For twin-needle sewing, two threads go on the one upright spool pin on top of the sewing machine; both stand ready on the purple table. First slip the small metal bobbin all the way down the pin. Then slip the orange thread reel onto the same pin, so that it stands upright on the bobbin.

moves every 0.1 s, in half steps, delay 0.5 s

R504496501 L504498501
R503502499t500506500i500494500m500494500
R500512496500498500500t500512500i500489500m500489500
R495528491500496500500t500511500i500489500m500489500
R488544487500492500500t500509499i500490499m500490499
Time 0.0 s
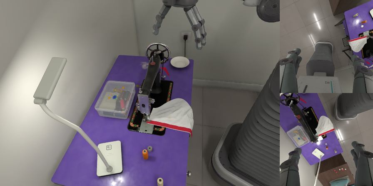C546 R518565368500600500579500439126t500425646i512574647m488574647e547530455 L594556304500600500421500561126t500575645i512426647m488426647e680514267

R482562480499490502500t500507500i500489500m500489500
R480574475499488502500t500506500i500489500m500489500
R475584471500486500500t500506500i500488500m500488500 L504496500
R474588468500486500500t500506500i500489500m500489500
R473590466499486502500t500507500i500489500m500489500
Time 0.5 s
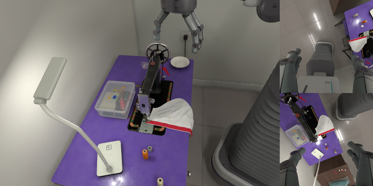C546 R517569367500600500580500441109t500436646i512562647m488562647e546531454 L594557304500600500421500561126t500575645i512426647m488426647e680514267

R471588465497486501500t500508500i500488500m500488500
R470586467498486499500t500509500i500488500m500488500
R471588465499486502500t500509500i500488500m500488500
R471588465499486502500t500509500i500488500m500488500
R471588465497486501500t500509500i500489500m500489500
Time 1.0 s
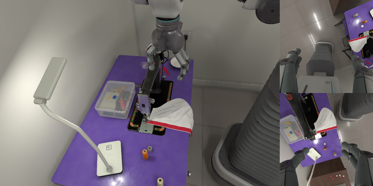C546 R509592359500600501587500451083t500446646i512546647m488546647e541533449 L594556304500600500421500561126t500575645i512426647m488426647e680514267

R471586465497486501500t500511500i500494500m500494500
R472588467497486501500t500512500i500495500m500495500
R473588470499486502500t500512500e475530437
R477590472499486502500t500504499i500495499m500495499
R480592475497486501500t500511496i500490497m500490497
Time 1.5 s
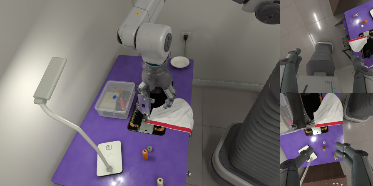C546 R500617350500600501593500463053t500459646i512529647m488529647e535533435 L594556304500600500421500561126t500575645i512426647m488426647e680514268

R483590478497488501500t500502500i500499500m500499500
R488588482497488501500t500507499i500497499m500497499
R492580486499488502500t500499501i500505501m500505501
R495564491499490502500t500499501i500504501m500504501
R499550497t500498501
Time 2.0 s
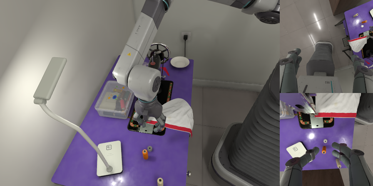C546 R493643341500600501597500476032t500473645i512521646m488521646e528539418 L594556304500600500421500561126t500575645i512426647m488426647e680514268

R500536500497498501500
R503522499e499512480 L504498501
R503510499e500504478
hold
hold
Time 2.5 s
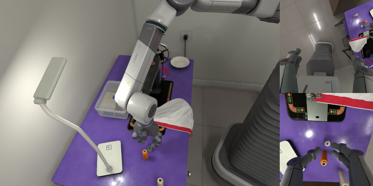C546 R489665337500600501599500486027t500477645i512521646m488521646e525549405 L594556304500600500421500561126t500575645i512426647m488426647e680514268

R502494501500500500500
hold
R504498501
R504502500
R505504498
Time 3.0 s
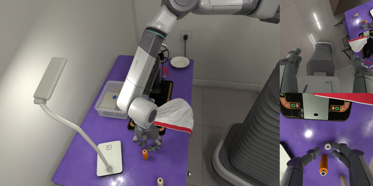C546 R489670337500600500599500486029t500476645i512522647m488522647e525552401 L594557304500600500421500561126t500575645i512426647m488426647e680514267

R505506498
R504506500
R504506501
R502504501
R502504501
R504506501
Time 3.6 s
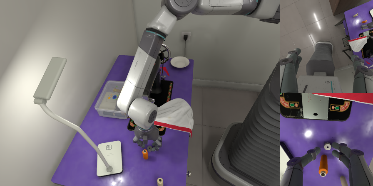C546 R489671337500600500599500486029t500476645i512522647m488522647e525552401 L594556304500600500421500561126t500575645i512426647m488426647e680514268

R504506501
R502506501
R502506501e502502484
R504496501e500504496
hold
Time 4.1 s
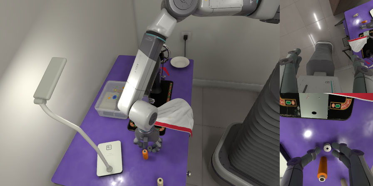C546 R489674337500600500599500486029t500476645i512522647m488522647e525553400 L594556304500600500421500561126t500575645i512426647m488426647e680514268

hold
hold
R502496501
hold
Rt500502500i500498500m500498500
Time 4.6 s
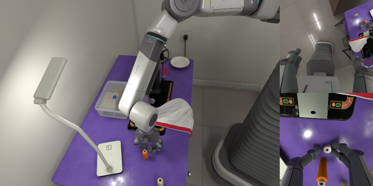C546 R490675337500600500599500486029t500476645i512522647m488522647e525554399 L594556304500600500421500561126t500575645i512426647m488426647e680514268

Rt500505500i500495500m500495500
Rm500495500
Rt500505500i500495500m500495500
Rt500505500i500495500m500495500
Rt500505500i500495500m500495500
Rt500505500i500495500m500495500
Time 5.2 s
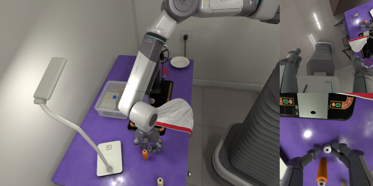C546 R489675337500600500599500486029t500477645i512522647m488522647e524554399 L594556304500600500421500561126t500575645i512426647m488426647e680514268

Rt500499500i500499500m500495500
Rt500503499i500498499m500498499
Rt500507497i500495498m500496498
R502496501t500507497i500496498m500498498
R502488501t500506498m500497499
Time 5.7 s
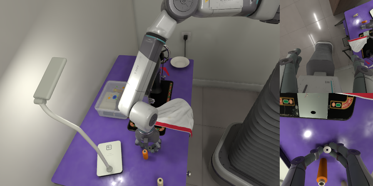C546 R489675337500600500599500486014t500484646i512515647m488515647e524554399 L594556304500600500421500561126t500575645i512426647m488426647e680514268

R504474501i500496499
R506456500t500504499m500496499
R510438502
R515418506
R520404510
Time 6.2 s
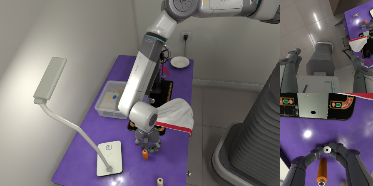C546 R489675337500600500599500486012t500485645i512514647m488514647e524554399 L594557304500600500421500561126t500575645i512426647m488426647e680514268

R527398519t500505498
R530398527t500506497i500495498e516456558
R530402538t500507497m500495498e517466567
R529408548i500494498e521472573
R526410560t500506498e524480580
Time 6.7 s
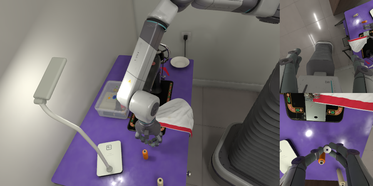C546 R491660338500600499599500486012t500485645i512514647m488514647e526546405 L594556304500600500421500561126t500575645i512426647m488426647e680514268

R525418568e526496587
R520432568e524514587
R517448567e521528577
R515452566e529508563
R512458569e538482551
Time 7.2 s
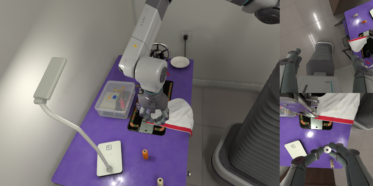C546 R499634347500600499599500486011t500485645i512514647m488513646e531534423 L594557304500600500421500561126t500575645i512426647m488426647e680514268

R509460575e545472550
R508460583e552466548
R507462593
R501466601
R500472605
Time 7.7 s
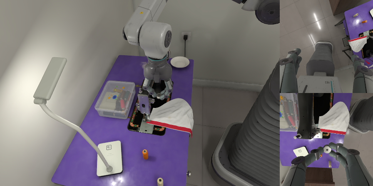C546 R503619365500600499599500486011t500485645i512514647m488513646e539536447 L594557304500600500421500561126t500575645i512426647m488426647e680514267

R497478606503498499500
R494484603
R492490596
R492496587
R493502572
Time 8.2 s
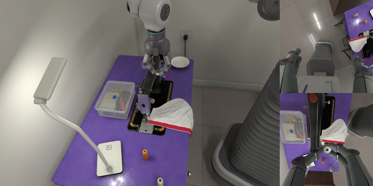C546 R504610389500600499599500486011t500485645i512514647m488513646e556526461 L594556304500600500421500561126t500575645i512426647m488426647e680514267

R494506558
R497506540
R499508523
R500506511
hold
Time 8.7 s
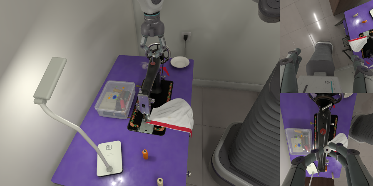C546 R502608415500600500599500487011t500485645i512514647m488513646e572521470 L594556304500600500421500561126t500575645i512426647m488426647e680514267

hold
hold
hold
hold
R506494500
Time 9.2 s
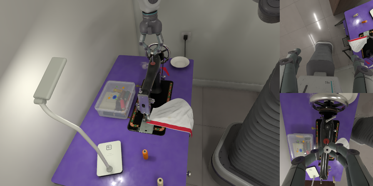C546 R500610423500600500599500487011t500485645i512514647m488513646e575521472 L594557304500600500421500561126t500575645i512426647m488426647e680514267

hold
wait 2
R502498501
R500502500
R500506500
R502506501
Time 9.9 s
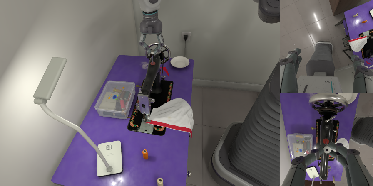C546 R501610423500600500599500487011t500485645i512514647m488513646e575521472 L594556304500600500421500561126t500575645i512426647m488426647e680514267

R502506501
R502508501
R502508501
R503508499
R504506500
R504506501
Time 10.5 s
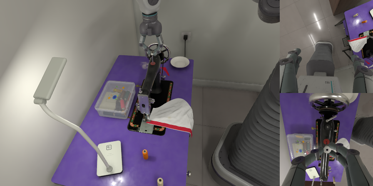C546 R500612423500600500599500487011t500485645i512514647m488513646e575522472 L594557304500600500421500561126t500575645i512426647m488426647e680514267

R504506501
R504508501
R504508501
R503508499
R503508499t500505498i500495498m500497499
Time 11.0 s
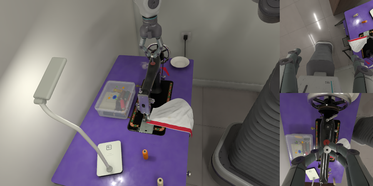C546 R500615423500600500599500487011t500485645i512514647m488513646e573522472 L594557304500600500421500561126t500575645i512426647m488426647e680514267

R504508501t500504499i500496498m500498499
R504506501
R503506499
R503508499
R504508501
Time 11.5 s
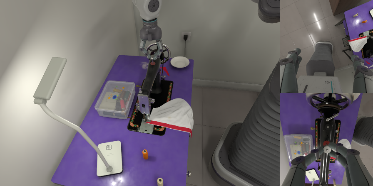C546 R500618423500600500599500487011t500485645i512514647m488513646e572523472 L594556304500600500421500561126t500575645i512426647m488426647e680514267

R504506501
R504506501t500506498m500497499
R502508501
R503508499
R504506500
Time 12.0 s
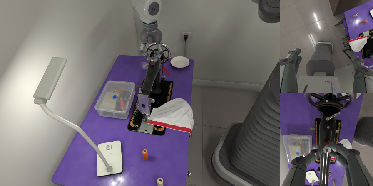C546 R500621423500600500599500487012t500485646i512514646m488513646e571524472 L594556304500600500421500561126t500575645i512426647m488426647e680514267

R504506501i500495498
R504506501
hold
R504496501t500506498m500496499
Ri500495499
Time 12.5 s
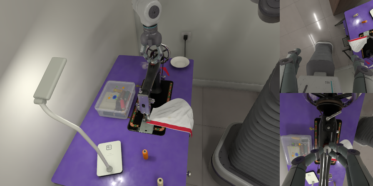C546 R500624423500600500599500487012t500485645i512514646m488513646e570525472 L594556304500600500421500561126t500575645i512426647m488426647e680514267

hold
Rt500507498
hold
R503498499
Rt500506498m500497499
R504496500t500502499i500498499m500499499
Rt500499500i500501500m500501500
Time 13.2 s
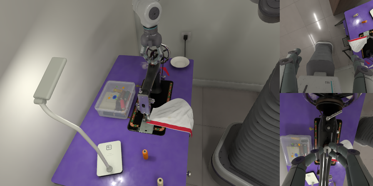C546 R500625423500600500599500487012t500485645i512514646m488513646e570525472 L594557304500600500421500561126t500575645i512426647m488426647e680514267

R502494501t500499500
R502490501t500498500i500502500m500502500
R503484499t500498500i500503500m500503500
R504476500t500495500i500505500m500505500
R504458501t500493500i500508500m500508500
R504442501i500506500
R505440493
R507444483
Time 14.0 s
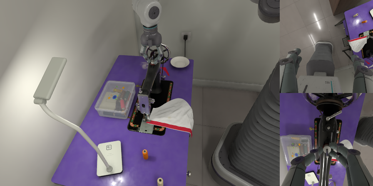C546 R500624423500600500599500487015t500483646i512516647m488515646e570525472 L594556304500600500421500561126t500575645i512426647m488426647e680514267

R511454461
R513468439
R515482418
R516494403
R514508398
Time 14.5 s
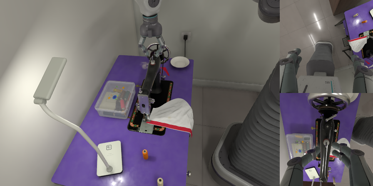C546 R500613423500600500599500487030t500476646i512523647m488522646e574521472 L594556304500600500421500561126t500575645i512426647m488426647e680514267

R511516397
R506522402e427536463
R504528403
R500534401
R497536404
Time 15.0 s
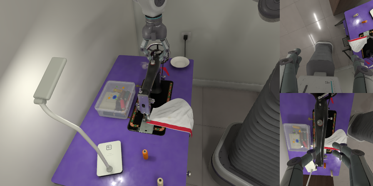C546 R503607402500600501599500487031t500475646i512523647m488523646e568520467 L594557304500600500421500561126t500575645i512426647m488426647e680514267

R494534416e436560449
R494530429
R491530434e464498432
R487534430e472464407
R482546420
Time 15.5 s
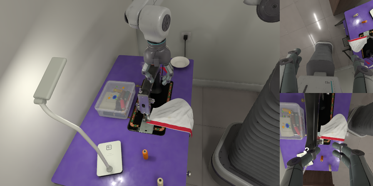C546 R503615374501600501599499487031t500475646i512523647m488523646e548529455 L594556304500600500421500561126t500575645i512426647m488426647e680514267

R477554416497500501500
R474560419
R469562426
R467566431
R467564442
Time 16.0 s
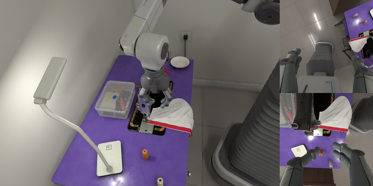C546 R500625354501600501599500487031t500475646i512523647m488523646e535533437 L594556304500600500421500561126t500575645i512426647m488426647e680514267

R472558457
R478550470
R484542481
R490530492
R497520497
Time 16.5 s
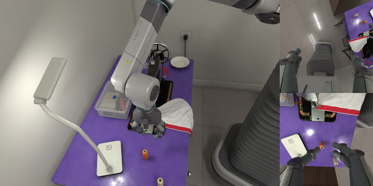C546 R491644334501600501599499486031t500475646i512523647m488523646e528537409 L594557304500600500421500561126t500575645i512426647m488426647e680514268

hold
hold
R504496501
hold
hold
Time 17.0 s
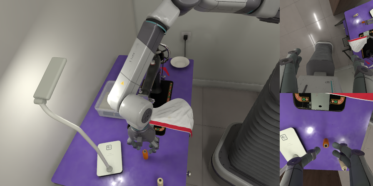C546 R486656328501600500599499487031t500475646i512523647m488523646e526546397 L594556304500600500421500561126t500575645i512426647m488426647e680514268

hold
R501504503
R499512504
R499524504
R501532503
R504532501
R503524499
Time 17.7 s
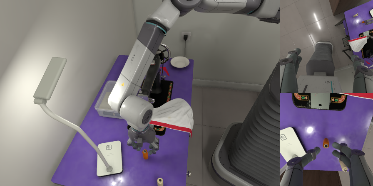C546 R486657327500600500599500487031t500475646i512523647m488523646e526546396 L594556304500600500421500561126t500575645i512426647m488426647e680514268

R502516501
R504508501
R504502501
hold
hold
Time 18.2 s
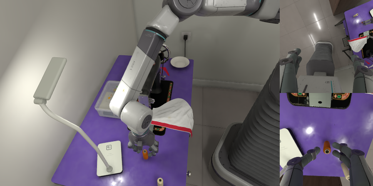C546 R485665328500600500599500487031t500475646i512523647m488523646e526551394 L594557304500600500421500561126t500575645i512426647m488426647e680514268

hold
Rt500506500i500495500m500496500
hold
Rt500506500i500495500m500496500
Rt500506500i500495500m500496500
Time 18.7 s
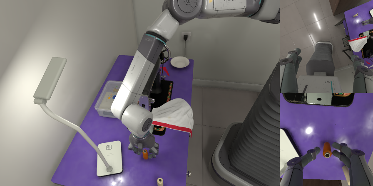C546 R485668328500600500599500487031t500475646i512523647m488523646e526553393 L594556304500600500421500561126t500575645i512426647m488426647e680514268

Rt500506500i500495500m500496500
Rt500506500i500495500m500496500
Ri500495500m500499500
Rt500503499i500498500
Rt500506497i500496498m500496499
Rt500509496i500494497m500493498
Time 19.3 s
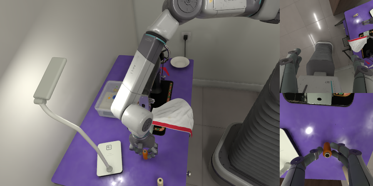C546 R485668328500600500599500487017t500483646i512517647m488518646e526553393 L594556304500600500421500561126t500575645i512426647m488426647e680514268

R504490501
R506480502i500493498m500493498
R511464504
R520448510
R529432520
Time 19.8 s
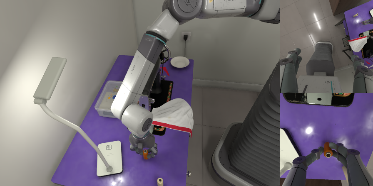C546 R485668328500600500599500487014t500486646i512515647m488518647e526553393 L594556304500600500421500561126t500575645i512426647m488426647e680514268

R541422533
R548416542
R551418550
R550422558
R549422567
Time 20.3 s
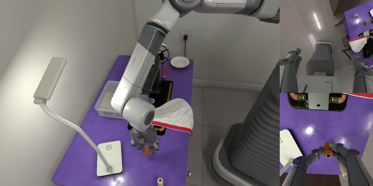C546 R487661329500600500599500487012t500487646i512514647m488517647e526547396 L594557304500600500421500561126t500575645i512426647m488426647e680514268

R544426573
R538430577
R532434582
R526440581e541490583
R521444583e548482575
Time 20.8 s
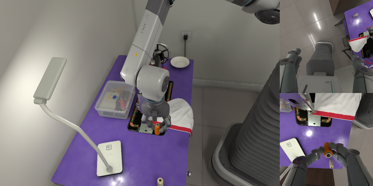C546 R500639342500600499599500487012t500487646i512514647m488517647e530532416 L594556304500600500421500561126t500575645i512426647m488426647e680514268

R517446588e557474569
R512448591
R505450597
R499454601
R494458603
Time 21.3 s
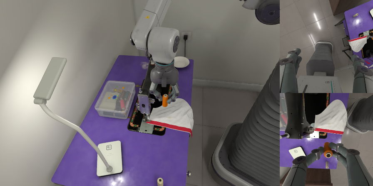C546 R509622363500600499599500487012t500487646i512514647m488517647e540528443 L594556304500600500421500561126t500575645i512426647m488426647e680514267

R488462603502500501500
R483468599
R476474598
R476480589
R476488577
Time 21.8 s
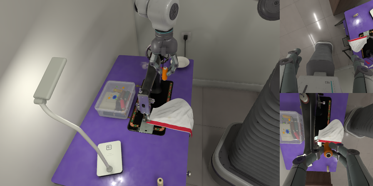C546 R510611386500600499599500487012t500487646i512514647m488517647e559520460 L594556304500600500421500561126t500575645i512426647m488426647e680514267

R478494562
R481500548
R490504531
R496506516
hold
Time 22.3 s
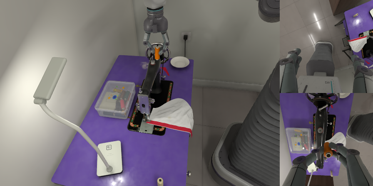C546 R504603414500600500599500487012t500487646i512514647m488517647e575517469 L594556304500600500421500561126t500575645i512426647m488426647e680514267

hold
hold
R504498501
R502502501
R502506501
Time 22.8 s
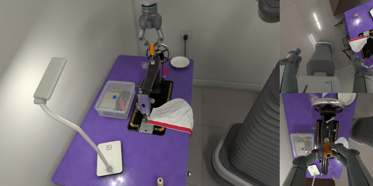C546 R500605423500600500599500487012t500487646i512514647m488517647e577518471 L594557304500600500421500561126t500575645i512426647m488426647e680514267

R502508501
R503506499499500497500
R503506499
R504508501
R504508501
R502506501
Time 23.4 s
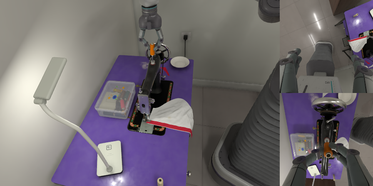C546 R500606423500600500599500487012t500487646i512514647m488517647e577519471 L594556304500600500421500561126t500575645i512426647m488426647e680514267

R502506501498500499500
R502506501
R502508501
R504508501501500498500
R504508500
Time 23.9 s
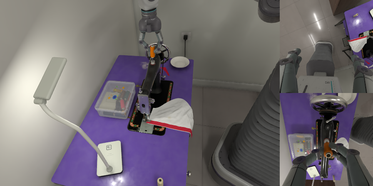C546 R500608423501600500599499487012t500487646i512514647m488517647e575520471 L594557304500600500421500561126t500575645i512426647m488426647e680514267

R503506499
R502508501
R504508501498500499500i500493497m500492497
R504506501
R502504501
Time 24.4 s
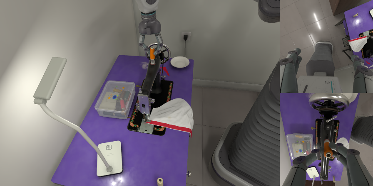C546 R500612424502600499599498487012t500487646i512514647m488517647e574521471 L594556304500600500421500561126t500575645i512426647m488426647e680514267

hold
R504496501
hold
hold
hold
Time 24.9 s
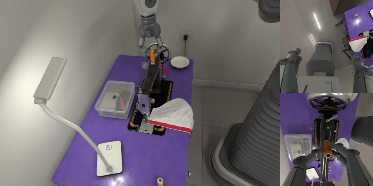C546 R500614424503600498599497487012t500487646i512514647m488516646e573522471 L594556304500600500421500561126t500575645i512426647m488426647e680514267

hold
hold
R503496499t500506498i500496498m500495498
R503494499t500502499i500498499m500498499
R502492501t500499500i500501500m500501500
R504490501t500499500i500501500m500501500
